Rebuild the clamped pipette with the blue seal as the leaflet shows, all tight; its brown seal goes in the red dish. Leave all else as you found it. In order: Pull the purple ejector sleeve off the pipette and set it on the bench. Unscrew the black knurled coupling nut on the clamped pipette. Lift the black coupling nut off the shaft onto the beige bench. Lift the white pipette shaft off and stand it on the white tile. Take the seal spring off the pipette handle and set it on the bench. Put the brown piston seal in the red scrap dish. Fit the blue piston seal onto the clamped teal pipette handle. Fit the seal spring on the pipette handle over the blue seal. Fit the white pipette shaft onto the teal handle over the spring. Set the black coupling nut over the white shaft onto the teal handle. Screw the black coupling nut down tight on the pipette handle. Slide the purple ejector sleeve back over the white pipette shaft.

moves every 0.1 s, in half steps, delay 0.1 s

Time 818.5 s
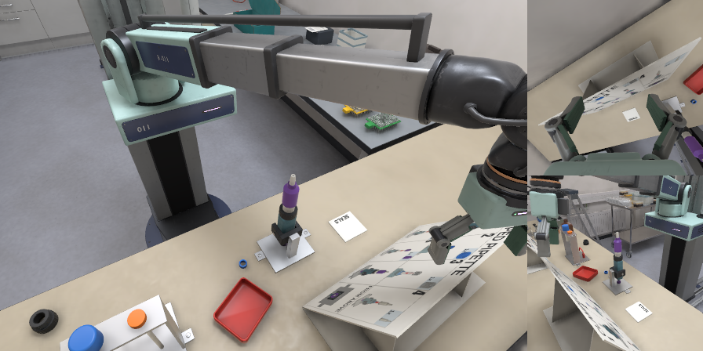C547 R577593300515598487401514494096e551543324

hold
B497500500
B488500500
B475500500
B462500500
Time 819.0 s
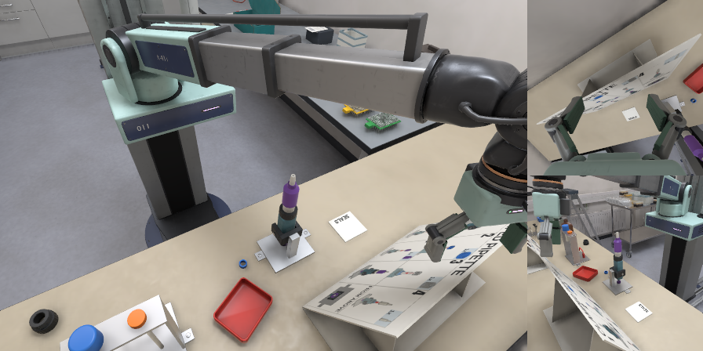C547 R576593303514598487401514494096e550543326

B451500500
B443500500
B438500500
B435500500
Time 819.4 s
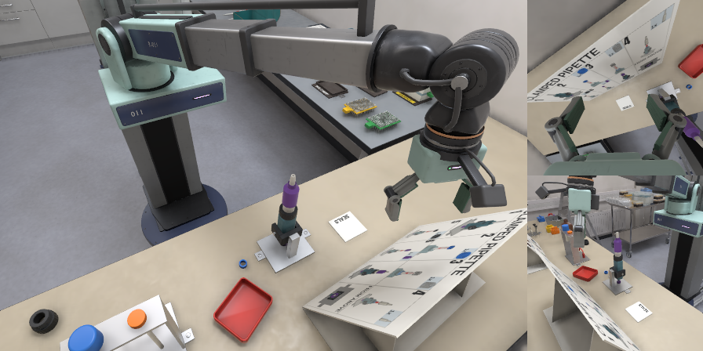C547 R566593322514598487401514494096e541543343

B434500500
B435500500
B440500500
B447500500
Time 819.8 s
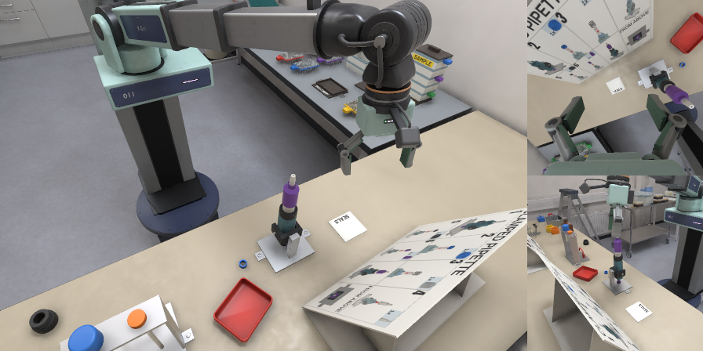C547 R552593346515598487401514494096e527543367

B456500500
B467500500
B479500500
hold
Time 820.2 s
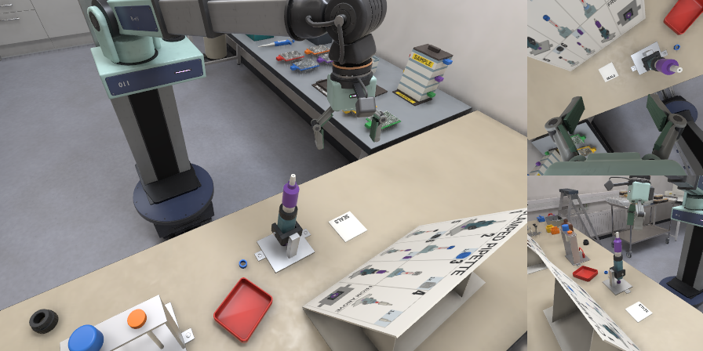C547 R543593361515598486401514494096e518543384

hold
hold
hold
hold
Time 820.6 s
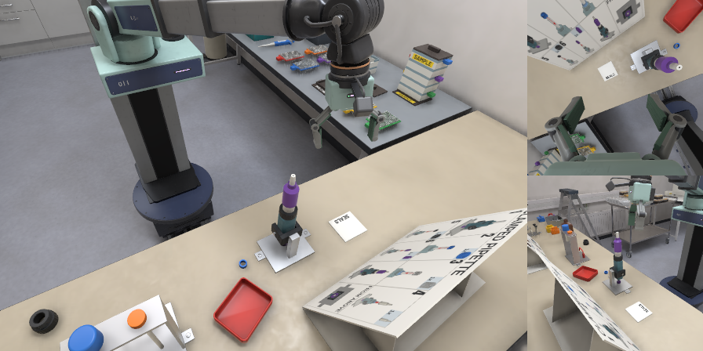C547 R543593361515598487401514494096e517543386

hold
hold
R490500507496498501474
R476500515490496500500
R456504524479492498500
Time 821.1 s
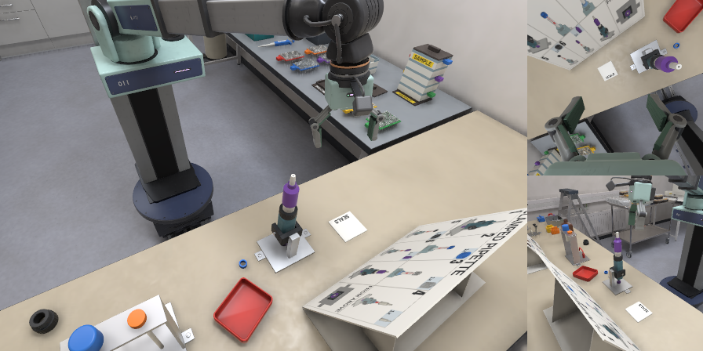C547 R543593362514598486401514493096e517543386

R438506529469488497500
R428510526462484498500
R428512519459484497500
R431516510459484497500
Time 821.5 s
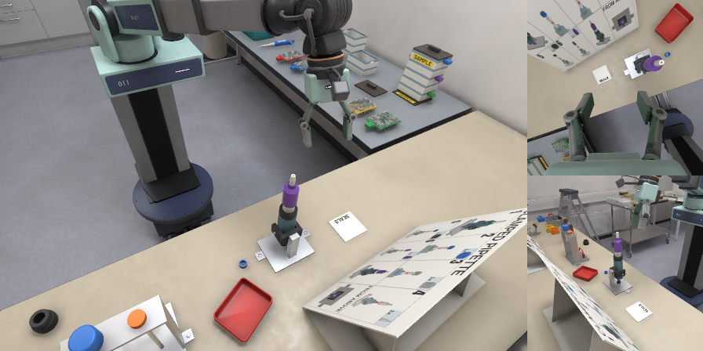C547 R534594366517595472402513485070e506546398

R435518502459484497500
R438520495459482497500
R440520491459482497500
R440520488459484497500
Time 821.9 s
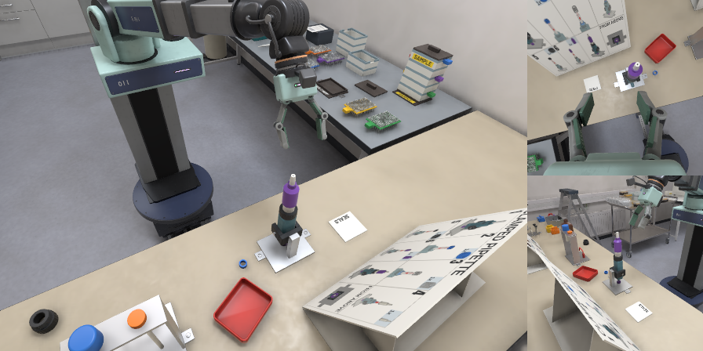C547 R522597367522585452404509472070e491554411

R442520487459484497500
R450518489464486498500
R461514493470488499500
R476508497
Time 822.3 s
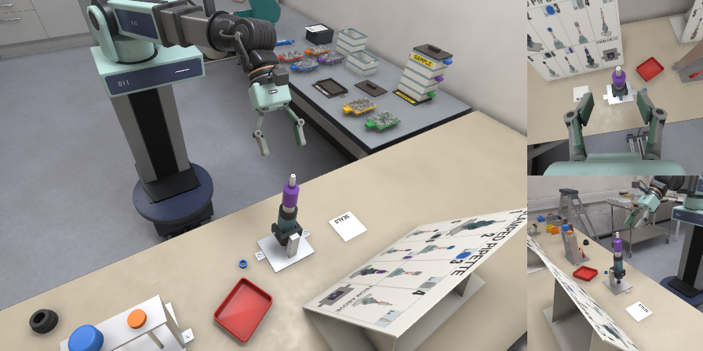C547 R512600365529571435408503461070e478564419

R489504498
R496502498497500500500
hold
R500500500
